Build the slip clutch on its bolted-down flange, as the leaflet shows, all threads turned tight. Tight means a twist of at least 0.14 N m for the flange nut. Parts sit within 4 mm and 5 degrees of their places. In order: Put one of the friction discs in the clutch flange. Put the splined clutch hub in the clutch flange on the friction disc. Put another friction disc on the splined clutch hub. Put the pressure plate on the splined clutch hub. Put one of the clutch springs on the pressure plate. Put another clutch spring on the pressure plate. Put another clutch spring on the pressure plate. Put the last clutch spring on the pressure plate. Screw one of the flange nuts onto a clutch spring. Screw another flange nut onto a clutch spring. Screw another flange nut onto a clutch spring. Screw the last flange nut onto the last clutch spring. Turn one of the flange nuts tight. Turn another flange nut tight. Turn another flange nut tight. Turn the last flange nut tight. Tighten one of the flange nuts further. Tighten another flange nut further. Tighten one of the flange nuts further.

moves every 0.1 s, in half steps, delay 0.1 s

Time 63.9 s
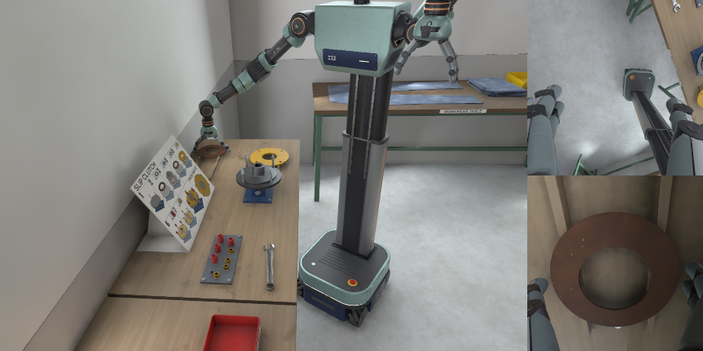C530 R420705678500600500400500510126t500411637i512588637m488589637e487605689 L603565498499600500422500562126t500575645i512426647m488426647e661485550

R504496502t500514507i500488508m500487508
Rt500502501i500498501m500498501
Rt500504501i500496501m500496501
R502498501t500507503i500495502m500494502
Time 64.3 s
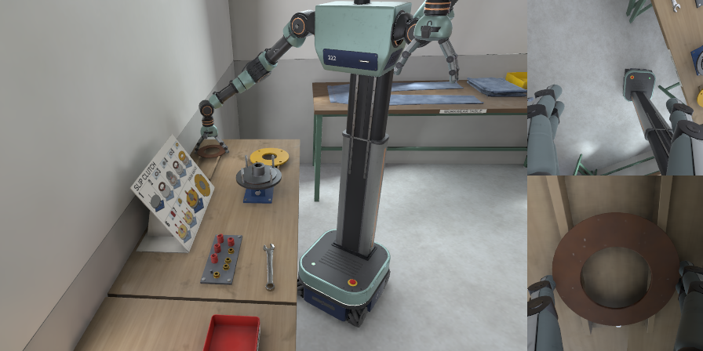C530 R420705678500600500400500510126t500417642i512583642m488583642e487605690 L604565498499600500422499562126t500575645i512426647m488426647e661485550

R500482500i500495502
R501462498t500508504i500494503m500494503
R510438489
R521424472
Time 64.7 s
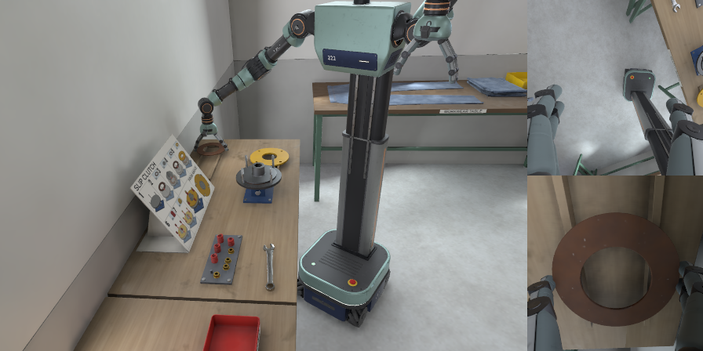C530 R420700678500600500400500510126t500418642i512582642m488583642e487603693 L603565498499600500422500562126t500575645i512426647m488426647e661485550

R537428449
R550438429
R557450419
R555456416
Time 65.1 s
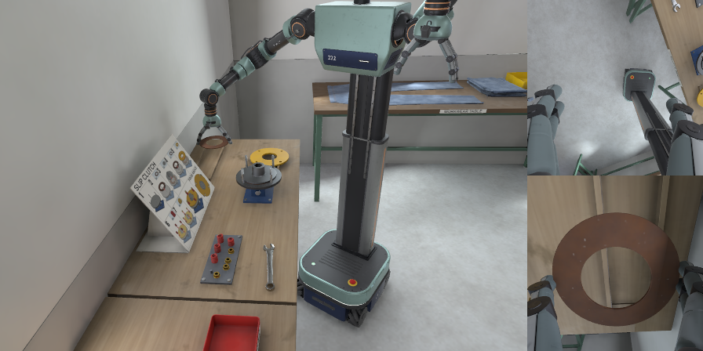C530 R428686666500600501400500510126t500418642i512582642m488583642e487592705 L603565499499600500422500562126t500575645i512426647m488426647e661485550

R555458414
R557458415
R556458417
R555460418
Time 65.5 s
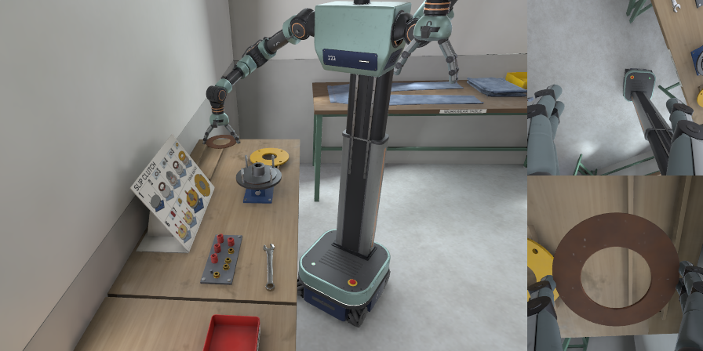C530 R440678648500600501400500510126t500418642i512582642m488583642e487591706 L603565498499600500422500562126t500575645i512426647m488426647e660485550

R556460417
R560462414
R559468411
R558476413
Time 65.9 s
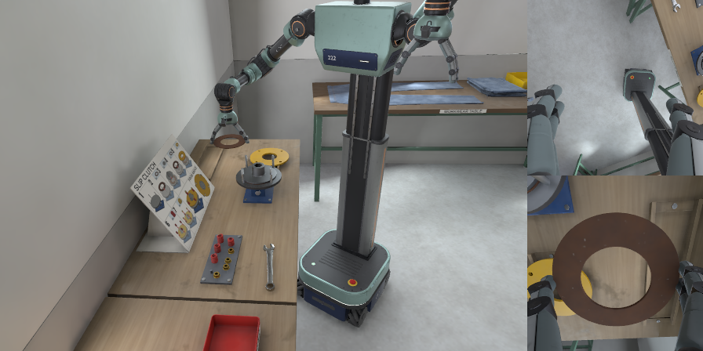C530 R452670630500600500400500510126t500418642i512582642m488583642e491602699 L603565498499600500422500562126t500575645i512426647m488426647e661485550

R562482410i500495502
R561490412
R562494410
R562498410
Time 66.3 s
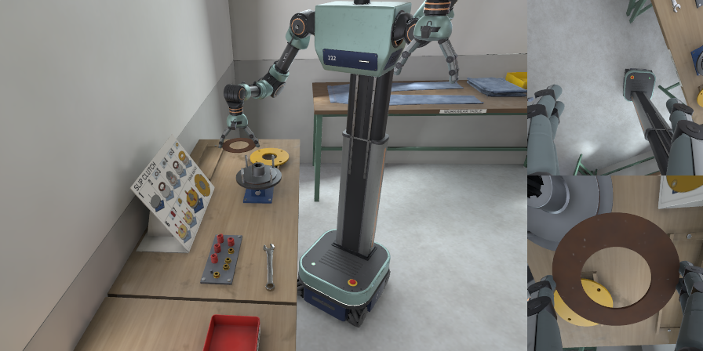C530 R464667610500600500401500510126t500418642i512582642m488583642e503621680 L603565498499600500422500562126t500575645i512426647m488426647e661485550

R561498412
R559500411
R557498415
R551500427
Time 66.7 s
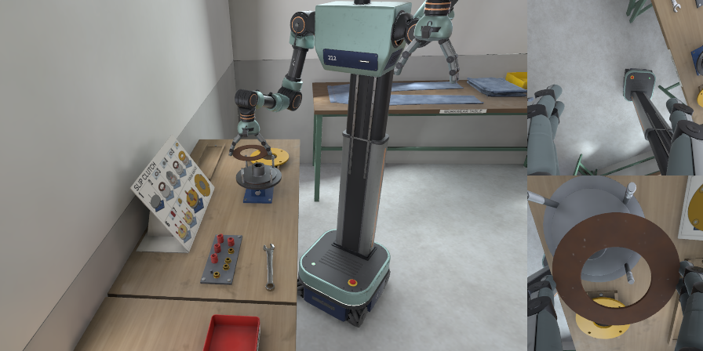C530 R477667591500600500400500510126t500418642i512582642m488583642e520630655 L604565498499600500422500562126t500575645i512426647m488426647e661485550

R534508452
R515516479
R505512494
hold
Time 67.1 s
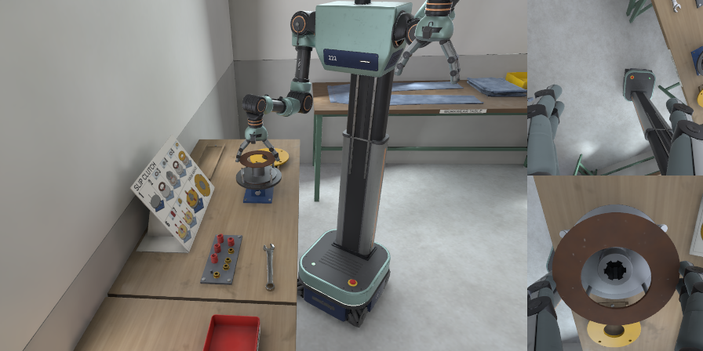C530 R483669581500600501400500510126t500418642i512582642m488583642e531631642 L604566498499600500422499562126t500575645i512426647m488426647e661485550

hold
hold
hold
hold
R500498504
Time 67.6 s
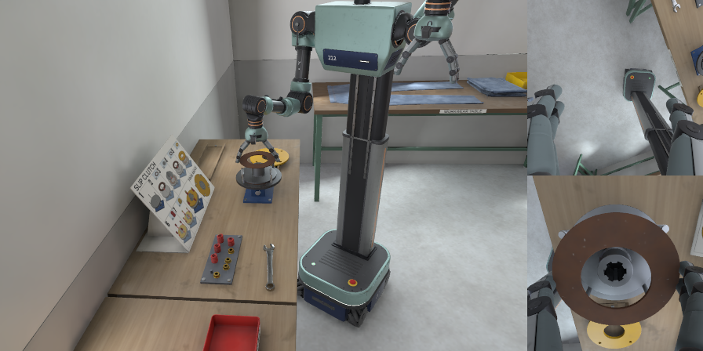C530 R483670581500600500400500510126t500418642i512582642m488583642e531631642 L604565498499600500422499562126t500575645i512426647m488426647e661485550

hold
hold
hold
hold
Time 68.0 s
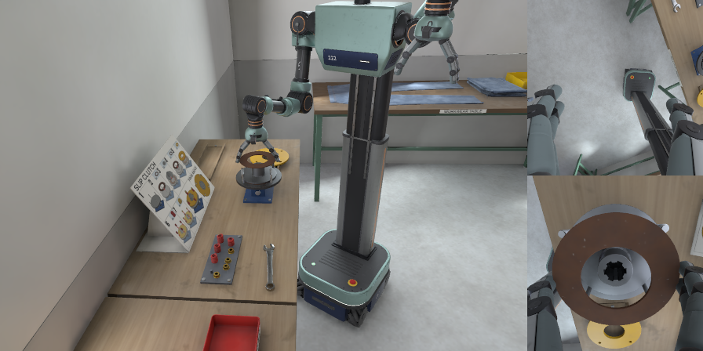C530 R483670582500600500400500510126t500418642i512582642m488583642e531631642 L604565498499600500422499562126t500575645i512426647m488426647e661485550

R499506502
R501514503
R500518504
R501520503
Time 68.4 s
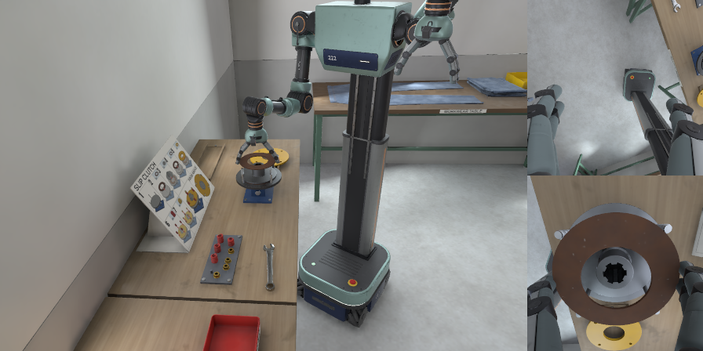C530 R483672582500600500400500510126t500418642i512582642m488583642e531631642 L604566498499600500422499562126t500575645i512426647m488426647e661485550

R501530503
R501542503
R500546504
R501544503
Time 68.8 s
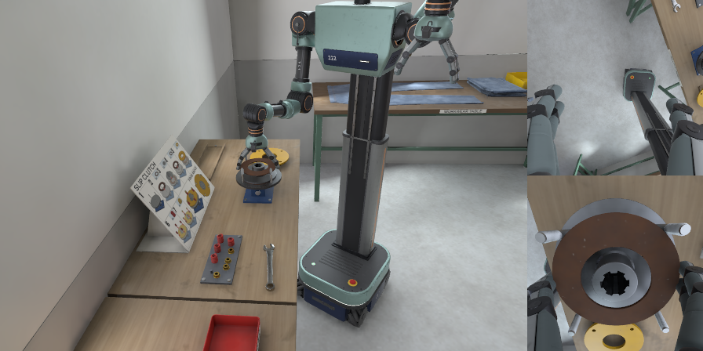C530 R483680582500600500400500510126t500418642i512582642m488583642e532631643 L604565498499600500422499562126t500575645i512426647m488426647e661485550

R501532503
R501520503
R501508503
R499502502
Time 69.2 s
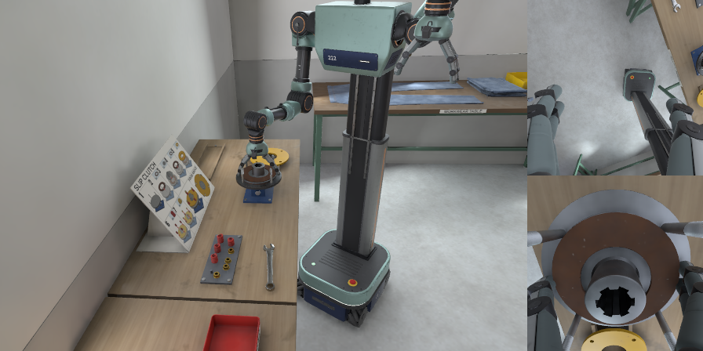C530 R483686582500600500400500510126t500418642i512582642m488583642e532631644 L604565498499600500422499562126t500575645i512426647m488426647e661485550

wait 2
Rt500506503i500497502m500495502
R499500502500502500500t500502501i500499501m500498501
Rt500499499i500501499m500501499
Rt500498498i500502498m500502498
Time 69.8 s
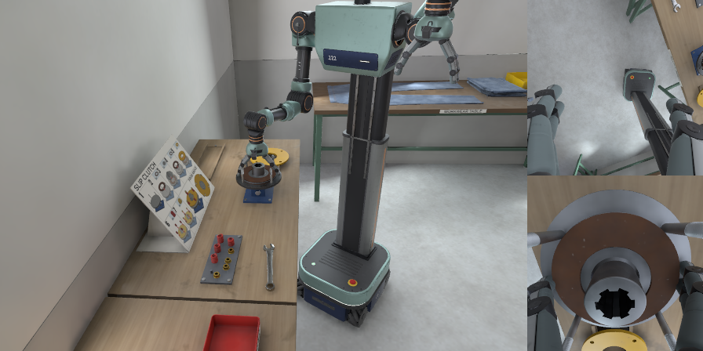C530 R483686582500600500401500511126t500417641i512583642m488583642e532631644 L604566498499600500422499562126t500575645i512426647m488426647e661485550

Rt500497498i500503497m500504497
R501496503t500496498i500505497m500505497
R501484503t500493495i500506496m500506496
R501470503t500495496
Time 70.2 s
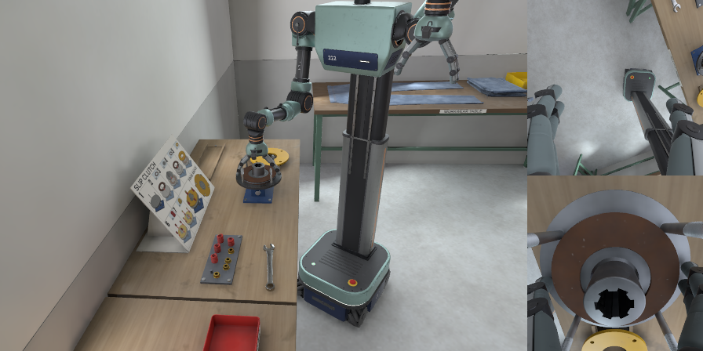C530 R483686582500600500401500511126t500413639i512587639m488587639e532631644 L604565498499600500422499562126t500575645i512426647m488426647e661485550

R501450503m500502498
R501434503
R501428503
R499432502
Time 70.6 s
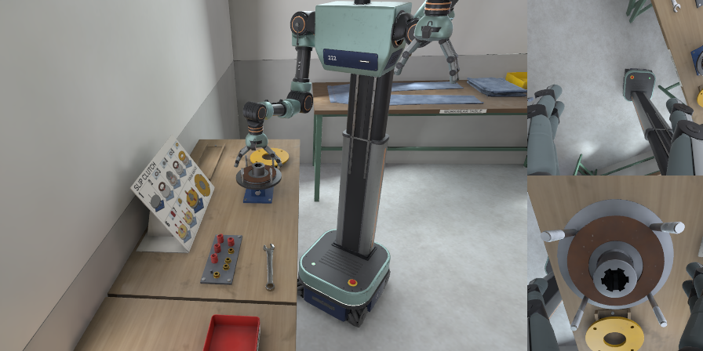C530 R483675582500600500401500511126t500409635i512590637m488590636e532631644 L604565498499600500422499562126t500575645i512426647m488426647e661485550

R499444502
R499462502
R501480503
hold
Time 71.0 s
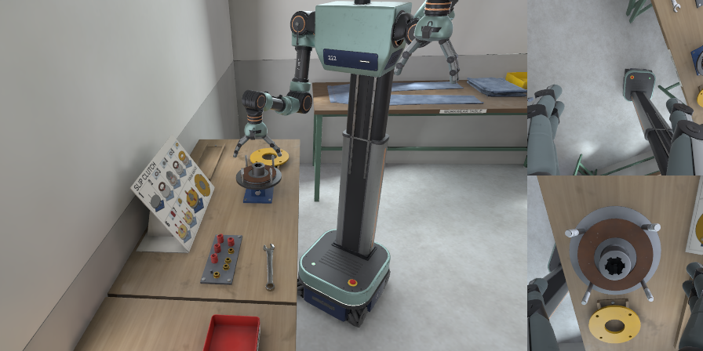C530 R483664582500600500401500511126t500409635i512590637m488590636e530630641 L604566498499600500422499562126t500575645i512426647m488426647e661485550

hold
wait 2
L503500504
L504502502
L506506501502502501500
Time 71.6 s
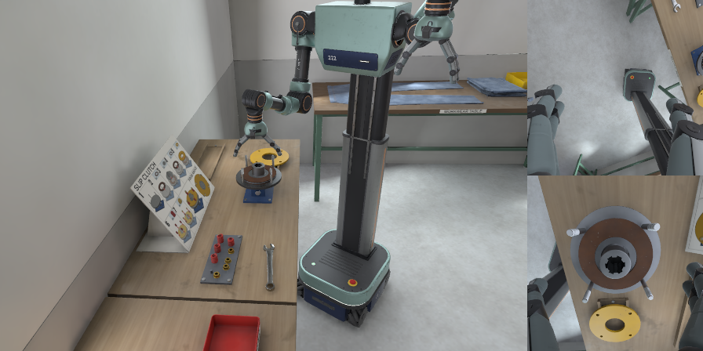C530 R483664582500600500401500511126t500409635i512590637m488590636e530630641 L604566498499600500422499562126t500575645i512426647m488426647e661486550

L511510501
L513512500503502499500
L514516498504504500500
L517520497
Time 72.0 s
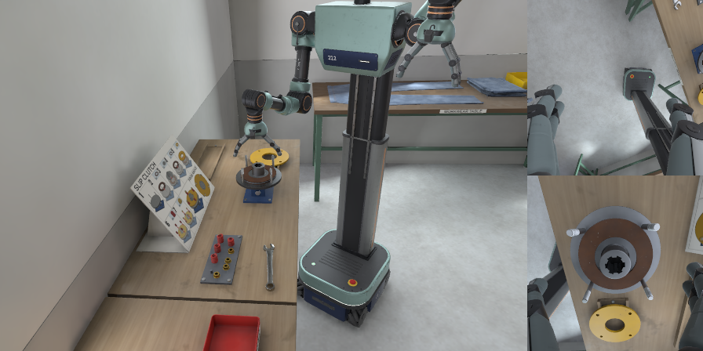C530 R483664582500600500401500511126t500409635i512590637m488590636e530630641 L606568498499600502422498563126t500575645i512426647m488426647e664488548

L519524498504504500500
L519528498504504500500
L520532497504506502500
L521536498504506502500
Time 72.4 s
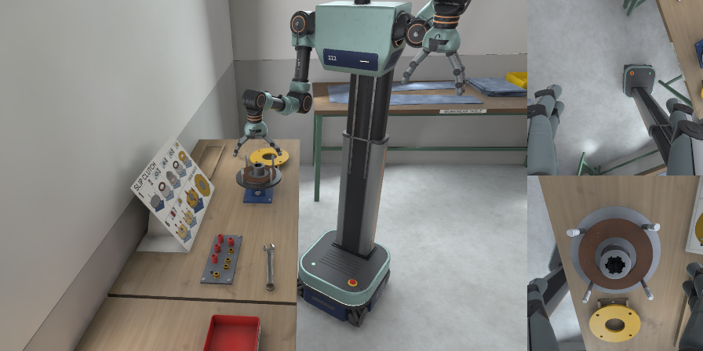C530 R483664582500600500401500511126t500409635i512590637m488590636e530630641 L609573497499600505424496565126t500575645i512426647m488426647e669494543

L521540499504506500500
L521544499504506500500
L520548501505506503500
L517550502505506503500
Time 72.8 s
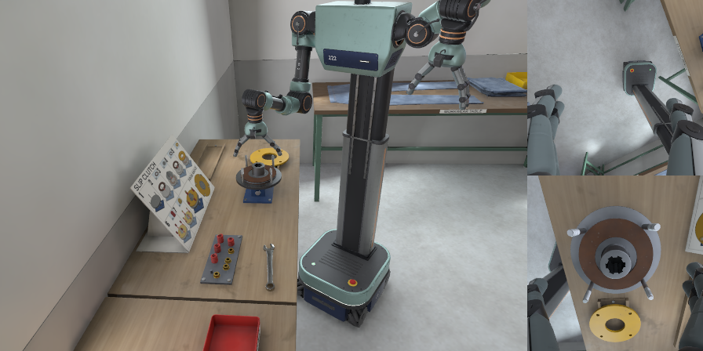C530 R483664582500600500401500511126t500409635i512590637m488590636e530630641 L614582495498600509427493568126t500575645i512426647m488426647e677505537

L517554502504506502500
L514558503504506502500
L511562505503506504500
L510562507503506504500
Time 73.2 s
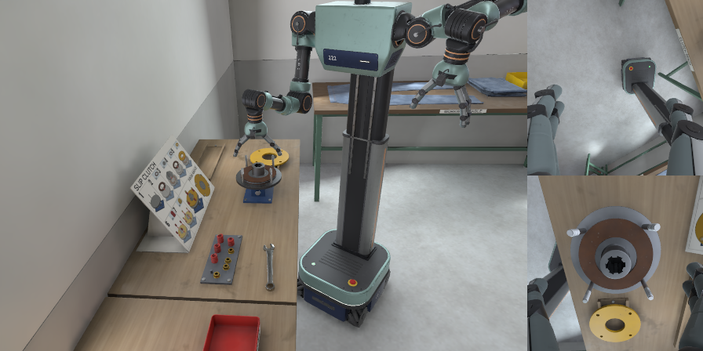C530 R483664582500600500401500511126t500409635i512590637m488590636e530630641 L617594495496599513431488571126t500575645i512426647m488426647e684521532

L507564508501506503500
L506566510499506502500
L503568511499506502500e517596497
L502568510499504502500e509592505
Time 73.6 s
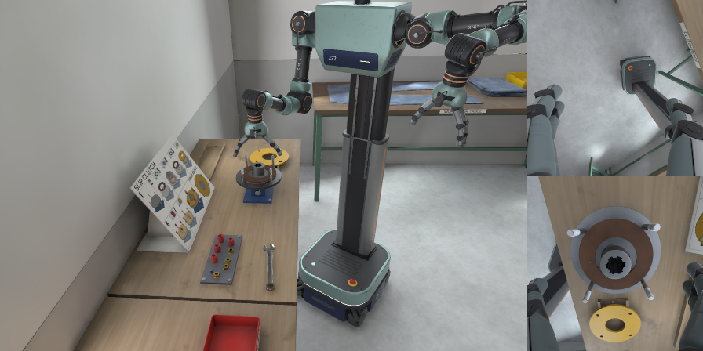C530 R483664582500600500401500511126t500409635i512590637m488590636e530630641 L618609496494599514434486574126t500575645i512426647m488426647e689542529

L500566509497502501500e503596508
L498568513496502500500e501602512
L496566512494502499500
L494566512492502498500
